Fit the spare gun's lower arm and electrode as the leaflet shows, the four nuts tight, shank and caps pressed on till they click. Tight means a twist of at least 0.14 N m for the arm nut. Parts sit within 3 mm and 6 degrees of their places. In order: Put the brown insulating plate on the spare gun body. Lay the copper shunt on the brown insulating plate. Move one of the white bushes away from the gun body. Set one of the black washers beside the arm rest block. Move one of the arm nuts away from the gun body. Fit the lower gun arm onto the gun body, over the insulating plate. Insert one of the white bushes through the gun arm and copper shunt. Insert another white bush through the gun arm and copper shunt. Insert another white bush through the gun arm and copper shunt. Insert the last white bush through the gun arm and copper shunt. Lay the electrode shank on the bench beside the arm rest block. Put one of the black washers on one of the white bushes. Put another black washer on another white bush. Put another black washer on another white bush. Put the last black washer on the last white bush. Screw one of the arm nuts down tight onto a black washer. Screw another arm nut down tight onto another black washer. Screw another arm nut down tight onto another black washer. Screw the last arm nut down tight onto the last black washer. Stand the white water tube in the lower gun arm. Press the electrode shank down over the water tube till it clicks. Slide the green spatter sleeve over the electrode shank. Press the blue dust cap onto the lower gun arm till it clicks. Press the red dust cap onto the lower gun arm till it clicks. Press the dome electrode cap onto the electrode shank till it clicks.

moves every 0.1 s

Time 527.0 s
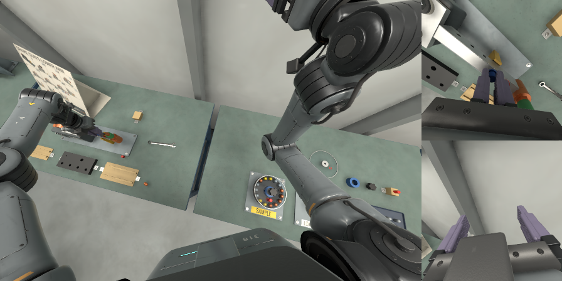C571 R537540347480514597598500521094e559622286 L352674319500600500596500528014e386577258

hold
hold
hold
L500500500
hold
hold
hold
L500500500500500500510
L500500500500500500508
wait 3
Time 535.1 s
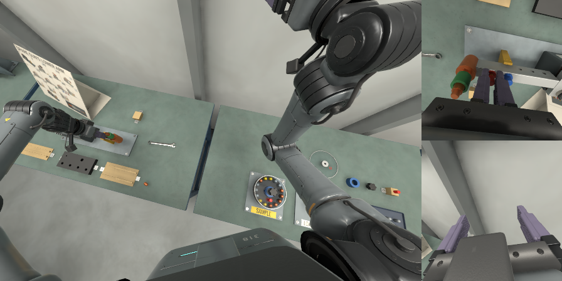C571 R537540347480514597598500521094e559622286 L360672314502599510403500524014e372576240

L500504500
L500504500
L500503500
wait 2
L500501500
L500502500
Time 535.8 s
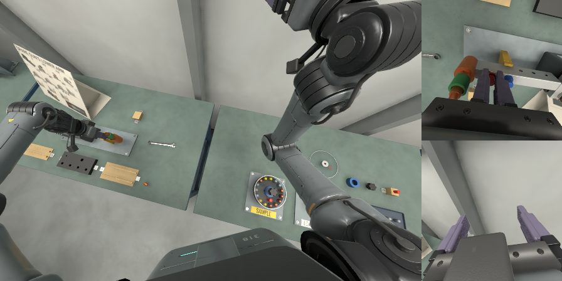C571 R537540347480514597598500521094e559622286 L360674315502599510403500524014e373577240

L500503500
L500504500
L500506499
L500507499
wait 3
L500503500
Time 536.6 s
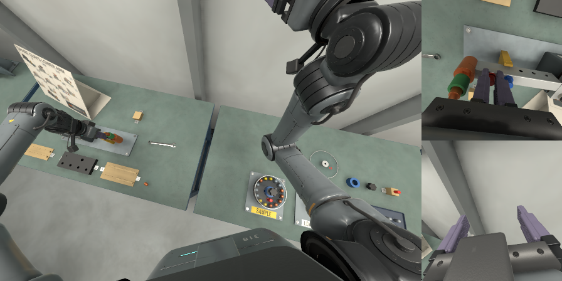C571 R537541347480514597598500521094e559622286 L360674315503599511403500525014e373577240

L500501500
L500500500
L500499500
L500498500
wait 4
L500500500
hold
hold
hold
L500500500500500500510
L500500500500500500508
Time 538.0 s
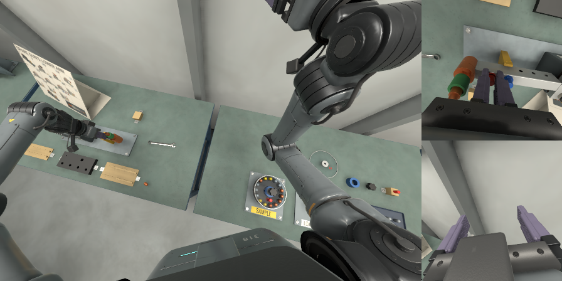C571 R537540347480514597598500521094e559622286 L360674315502599510403500525014e373577240

hold
hold
hold
hold
L500497500
L500491500
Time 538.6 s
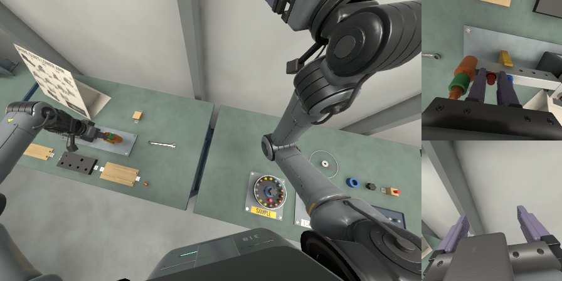C571 R537540347480514597598500521094e559622286 L360673315502599510403500524023e373577240

L501481498499501500500
L504469494498504500500
L511463487496510501505
L520469475493520503500e492476488
L529482466490528504500e494472491
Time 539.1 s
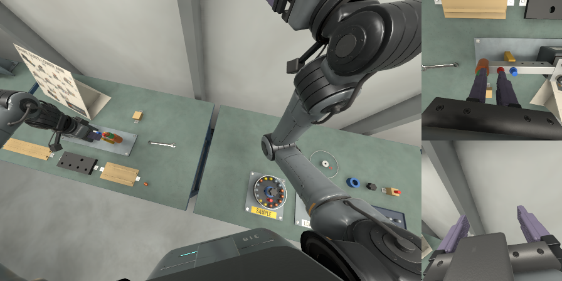C571 R537540347480514597598500521094e559622286 L366657307500600503411499545022e369568236

L532496460489532506500e498476494
L533507459489533507500e498484495
L532514459490533509500e500494499
L531517461492532510500e501500502
L530520464494531510500e501503503
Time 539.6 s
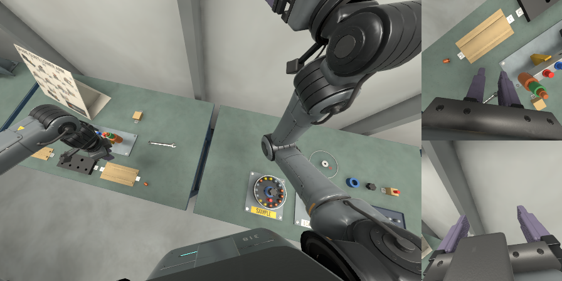C571 R537541347480514597598500521094e559622286 L384663285480598491454499589027e368562233

L529523465495531510500e505507510
L528524467496530510500
L528525469498529511500
L528527469499528511500
L528528470500528510500
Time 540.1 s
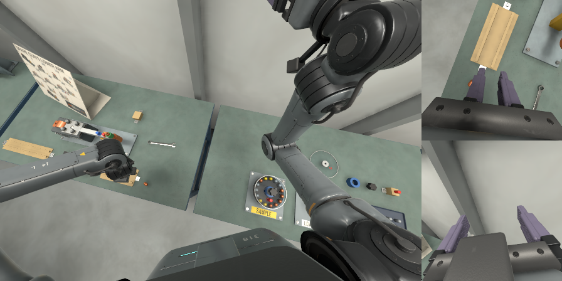C571 R537540347480514597598500521094e559622287 L399676267458591504509500600027e373568242

L526530472501527510500
L526531473502526510500e537537539
L525532476503524509500e551537545
L521530481503520507500e554536539
L513523489503513504500e539529522
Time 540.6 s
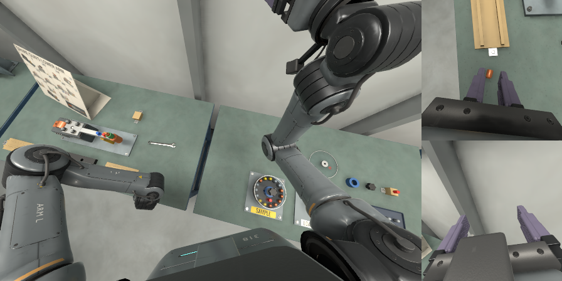C571 R537541347480514597598500520094e559622286 L412693254452583528551500586027e395587263

L506515494502506502500e520518510
L501506497e508509503
L501501500e502502502
hold
hold
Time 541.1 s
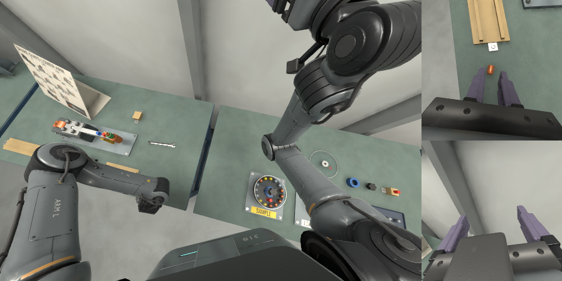C571 R537540347480514597598500521094e559622286 L413696253452582531553500585027e401592265

L496505501499502500500
L493511503499504500500
L490515506500504500500e482499487
L490517507e479500484
L491514506500501500500e484500487
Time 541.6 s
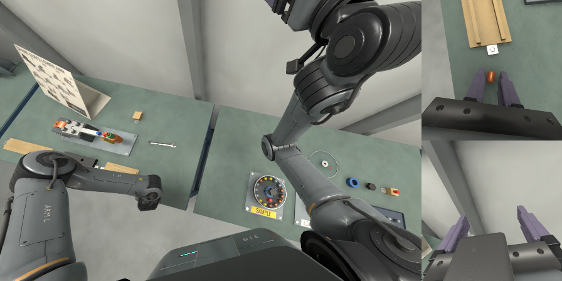C571 R537541347480514597598500521094e559622286 L408703256453582532557501582027e394592260

L495509504e490499494
L499504502e495499497
hold
hold
L500500500500500500473
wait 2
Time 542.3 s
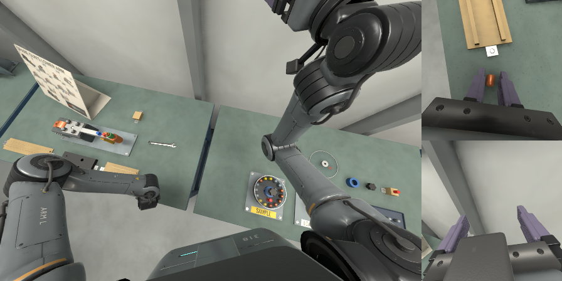C571 R537541347480514597598500521094e559622286 L408705257453582533558501582027e392592258

hold
hold
hold
hold
hold
L500494500500500499500e491497493
